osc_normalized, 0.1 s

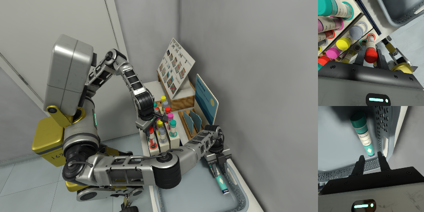R 570 -380 87, -1 -54 -84, 98 -16 10, 38. L 336 -106 206, 0 0 -100, -86 -51 0, 30. Base. Camera 257 -520 791, 23 67 -70, 92 -39 -8

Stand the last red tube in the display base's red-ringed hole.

[0.000, 0.000, 0.000, 0.000, 0.000, 0.000, 0.31, 0.001, -0.001, -0.004, 0.000, 0.000, 0.000, 1.00, 0.000, 0.000, 0.000]
